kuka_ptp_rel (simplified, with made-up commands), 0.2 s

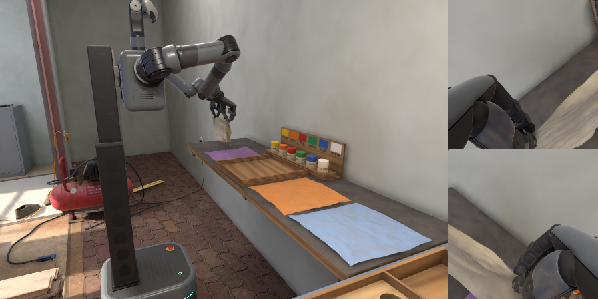R joints 101 28 -105 110 52 -69 117, 522 104 990, 3 -1 -100, 100 0 3, 0, tips 19 41 122, 24 56 123, 6 48 125, -14 43 56. L joints 88 98 -118 132 31 -37 83, 524 287 992, 4 0 -100, -100 3 -4, 0, tips 17 -32 123, 24 -47 124, 6 -45 123, -14 -43 56. Torso joints 711. Base. Camera -104 -1340 1218, 37 90 -25, 92 -39 -1

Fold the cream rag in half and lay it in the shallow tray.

R: PTP_REL {A1 -0.53, A2 5.41, A3 -1.54, A4 3.96, A5 -3.19, A6 1.48, A7 -0.46}
L: PTP_REL {A1 2.30, A2 -4.33, A3 -1.77, A4 0.43, A5 -3.22, A6 -2.39, A7 6.06}
